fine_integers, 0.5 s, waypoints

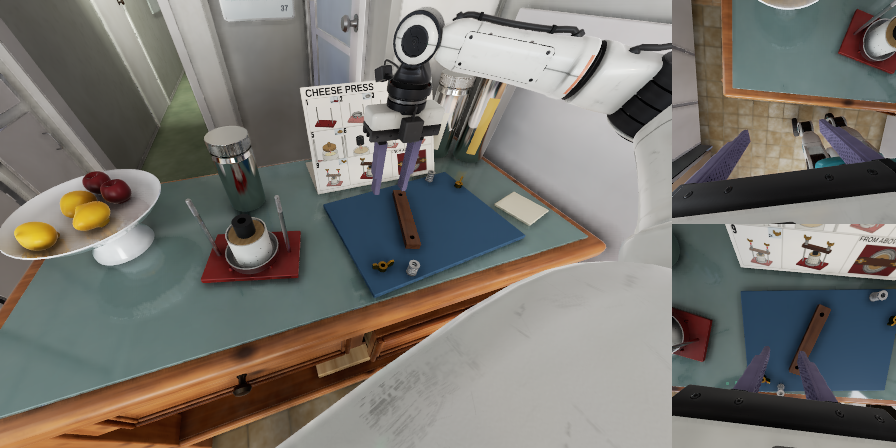R 442 -360 136, 0 0 -100, -31 -95 0, 51. L 347 272 229, 0 0 -100, 0 -100 0, 128. Base. Head -31 46. Camera 139 -41 456, 59 -36 -72, -52 -86 0
44242,-36010,13615,-31012,4885,-25,5108,34687,27200,22893,31402,22,7,12800,0,0,0,-5415,8045

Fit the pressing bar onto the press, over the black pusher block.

42978,-42379,6351,-30243,8541,36,5108,34675,27190,22896,31413,22,8,12800,-1,1,-2,-5413,8045
